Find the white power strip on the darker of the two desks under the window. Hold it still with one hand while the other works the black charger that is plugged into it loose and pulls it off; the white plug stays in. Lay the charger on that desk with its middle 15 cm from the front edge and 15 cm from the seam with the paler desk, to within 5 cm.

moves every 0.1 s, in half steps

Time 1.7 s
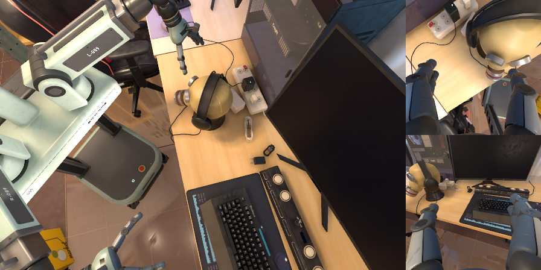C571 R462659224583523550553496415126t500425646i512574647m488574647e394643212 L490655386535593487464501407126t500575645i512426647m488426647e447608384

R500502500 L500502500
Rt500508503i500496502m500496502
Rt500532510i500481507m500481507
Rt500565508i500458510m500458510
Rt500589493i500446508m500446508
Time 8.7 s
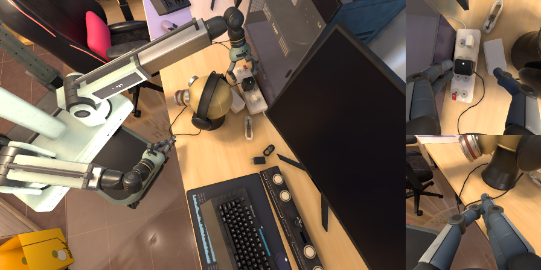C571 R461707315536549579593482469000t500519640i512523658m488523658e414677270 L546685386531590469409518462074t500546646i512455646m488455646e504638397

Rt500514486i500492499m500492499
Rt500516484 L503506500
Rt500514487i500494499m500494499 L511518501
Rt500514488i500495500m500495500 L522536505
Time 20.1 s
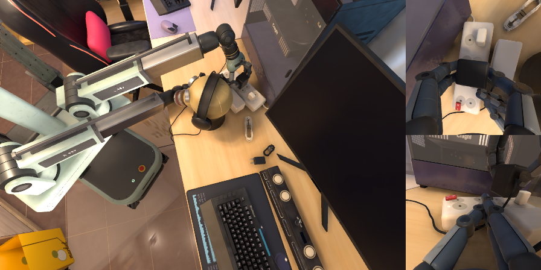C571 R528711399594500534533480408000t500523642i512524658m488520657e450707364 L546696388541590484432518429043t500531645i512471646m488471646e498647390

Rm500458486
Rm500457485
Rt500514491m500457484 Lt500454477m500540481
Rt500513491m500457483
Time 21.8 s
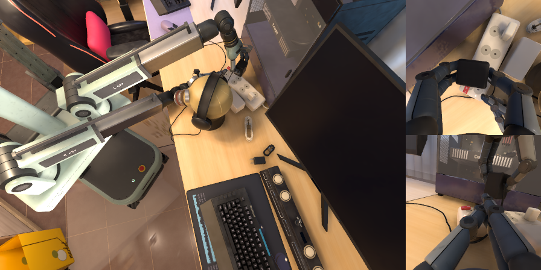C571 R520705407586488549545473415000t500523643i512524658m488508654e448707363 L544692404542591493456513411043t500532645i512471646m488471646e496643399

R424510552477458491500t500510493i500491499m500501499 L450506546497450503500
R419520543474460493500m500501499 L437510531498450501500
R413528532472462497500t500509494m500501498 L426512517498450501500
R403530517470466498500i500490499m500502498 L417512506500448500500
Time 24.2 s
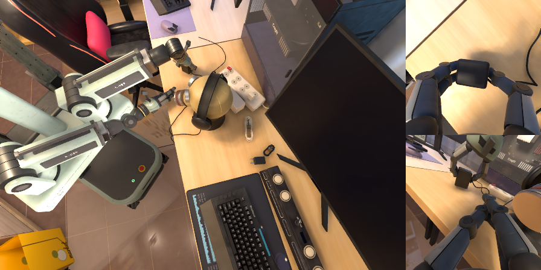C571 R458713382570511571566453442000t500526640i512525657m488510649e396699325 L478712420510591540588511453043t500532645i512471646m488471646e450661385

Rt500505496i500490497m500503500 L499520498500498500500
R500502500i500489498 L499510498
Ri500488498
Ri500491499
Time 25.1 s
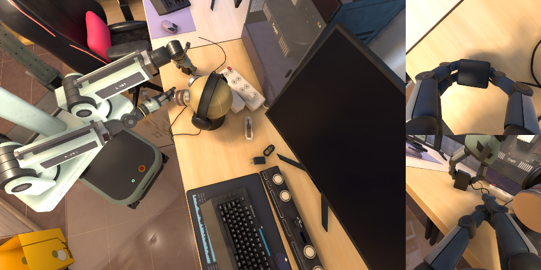C571 R458713382570511571566453442000t500526640i512525658m488510648e396699325 L478714420510591541588511454046t500534645i512471646m488471646e450663385

Lt500503500i500496500m500496500
Ri500492499 L500500500t500508499i500489500m500489500
Ri500493499 L502498499t500514499i500483500m500483500
Ri500493498 L502490499t500511500i500487501m500487501
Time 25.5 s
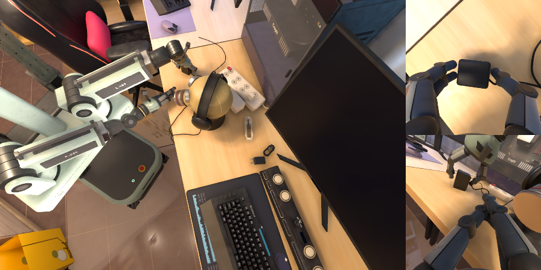C571 R458713382570511571566453442000t500526640i512525658m488510648e396699325 L478714420510591540588511454062t500541645i512462646m488462646e450663385

Ri500491498 L502478499t500505501
Ri500490497 L499462498m500498500
Ri500489497 L499442498
Ri500488498 L495424497
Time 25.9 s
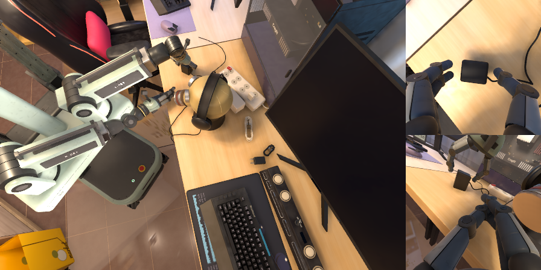C571 R458713382570511571566453442000t500526640i512522656m488510648e396699325 L478707420510591540588511454074t500546646i512455647m488455646e450659385

Ri500492499 L488408492
Ri500492500 L481400487
L476398483
Ri500488499 L476408483
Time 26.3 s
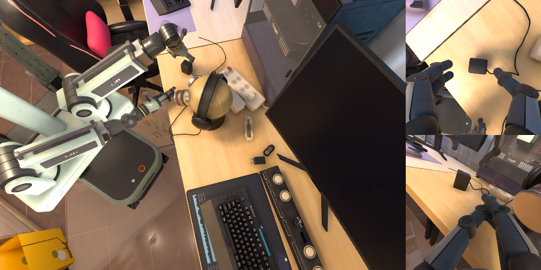C571 R458713382570510571566453442000t500526640i512524657m488510648e396699325 L475692418510591540588511454074t500546646i512455647m488455646e448647384

Ri500490499 L479428486
Ri500491499 L485450491
hold
Ri500491498 L497488497
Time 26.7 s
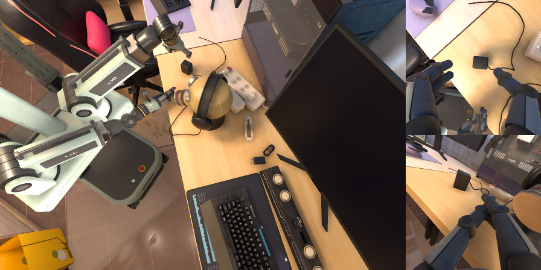C571 R458713382570511571566453442000t500526640i512524657m488510648e396699325 L473684416510591540588511454074t500546646i512455647m488455646e446639383

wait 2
Ri500489498 L499502498
Ri500492499
Ri500489498
Ri500492499
Ri500489499
Ri500489499
Ri500491500
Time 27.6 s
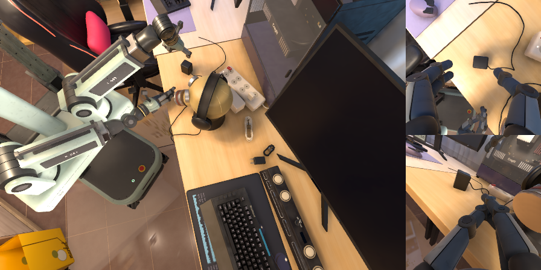C571 R458713382570511571566453442000t500526640i512523657m488510648e396699325 L473683416510591540588511454074t500546646i512455647m488455646e446639383

hold
Ri500491499
hold
Rt500505497i500491498
hold
Ri500491497
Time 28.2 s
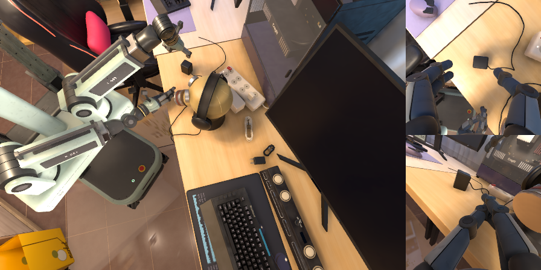C571 R458713382570511571566453442000t500526640i512523657m488510648e396699325 L473683416510591540588511454074t500546646i512455647m488455646e446639383

hold
Rt500504497i500489497
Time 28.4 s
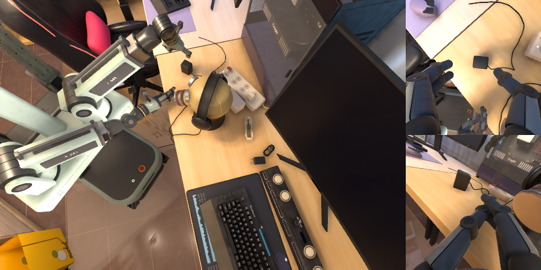C571 R458713382570511571566453442000t500526640i512522656m488510648e396699325 L473683416510591540588511454074t500546646i512455647m488455646e446639383

Rt500503497i500492499
hold
Rt500504497i500493500
Ri500492500
Ri500492500
Ri500491500
hold
Ri500491499
Ri500493499
hold
Ri500492498
Ri500490497
Ri500491497
hold
Ri500492499
hold
Ri500492500
Ri500492500
done
